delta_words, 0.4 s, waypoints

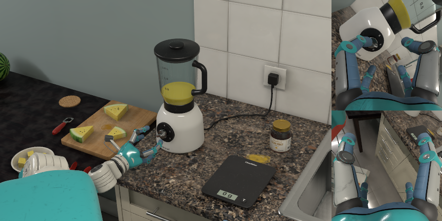R 72 917 861, -29 51 81, 91 41 6, 126, tips 0 -73 123, 72 0 123, 0 72 123, -72 0 123. L -96 1018 1460, 66 -11 74, -22 -97 6, 72, tips 0 43 123, 43 0 123, 0 -42 123, -43 0 123. Camera 1131, -2 53 85, 100 5 0

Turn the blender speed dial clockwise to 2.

R right 0 L left 6 down 21 away 7 tipnear 9 ccw 3 tipleft 3 open 1t500500500i500500500m500500500r500500500
